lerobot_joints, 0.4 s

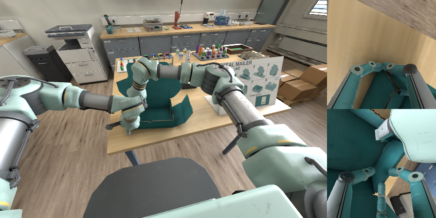R joints 91 13 -90 82 -110 82 147, 550 65 85, 9 35 -93, 17 92 36, 35, tips 0 -25 147, 21 13 144, -23 14 146. L joints 96 19 -110 115 -142 107 115, 467 100 19, 29 25 -92, 58 72 38, 5, tips 0 9 142, 5 -3 141, -14 -7 144. Torso joints 325. Base. Head -11 46. Camera 101 -17 512, 68 -13 -72, -19 -98 0
{"right_j1.pos": 91.0, "right_j2.pos": 12.6, "right_j3.pos": -90.3, "right_j4.pos": 82.2, "right_j5.pos": -109.8, "right_j6.pos": 81.5, "right_j7.pos": 146.5, "right_grip.pos": 25, "right_thumb_x.pos": 0.0, "right_thumb_y.pos": -25.1, "right_thumb_z.pos": 146.8, "right_index_x.pos": 20.8, "right_index_y.pos": 13.5, "right_index_z.pos": 144.4, "right_middle_x.pos": -22.7, "right_middle_y.pos": 13.7, "right_middle_z.pos": 145.6, "left_j1.pos": 96.0, "left_j2.pos": 18.8, "left_j3.pos": -109.7, "left_j4.pos": 115.5, "left_j5.pos": -142.1, "left_j6.pos": 107.1, "left_j7.pos": 115.3, "left_grip.pos": 3, "left_thumb_x.pos": 0.0, "left_thumb_y.pos": 9.5, "left_thumb_z.pos": 142.2, "left_index_x.pos": 4.7, "left_index_y.pos": -2.5, "left_index_z.pos": 141.1, "left_middle_x.pos": -14.4, "left_middle_y.pos": -7.4, "left_middle_z.pos": 143.8, "t1.pos": 325.3, "forward.pos": 0.0, "left.pos": 0.0, "turn_left.pos": 0.0, "pan.pos": -11.2, "tilt.pos": 45.8}

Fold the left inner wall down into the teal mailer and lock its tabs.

{"right_j1.pos": 89.6, "right_j2.pos": 11.1, "right_j3.pos": -91.9, "right_j4.pos": 80.2, "right_j5.pos": -110.2, "right_j6.pos": 81.6, "right_j7.pos": 146.0, "right_grip.pos": 24, "right_thumb_x.pos": 0.0, "right_thumb_y.pos": -25.0, "right_thumb_z.pos": 146.8, "right_index_x.pos": 24.0, "right_index_y.pos": 12.2, "right_index_z.pos": 149.9, "right_middle_x.pos": -19.6, "right_middle_y.pos": 10.8, "right_middle_z.pos": 147.6, "left_j1.pos": 96.4, "left_j2.pos": 17.3, "left_j3.pos": -111.4, "left_j4.pos": 116.1, "left_j5.pos": -144.0, "left_j6.pos": 108.1, "left_j7.pos": 116.1, "left_grip.pos": 4, "left_thumb_x.pos": 0.0, "left_thumb_y.pos": -4.5, "left_thumb_z.pos": 133.2, "left_index_x.pos": -3.3, "left_index_y.pos": -9.5, "left_index_z.pos": 140.2, "left_middle_x.pos": 1.6, "left_middle_y.pos": 14.6, "left_middle_z.pos": 127.8, "t1.pos": 324.4, "forward.pos": 0.0, "left.pos": 0.0, "turn_left.pos": 0.0, "pan.pos": -11.2, "tilt.pos": 45.8}
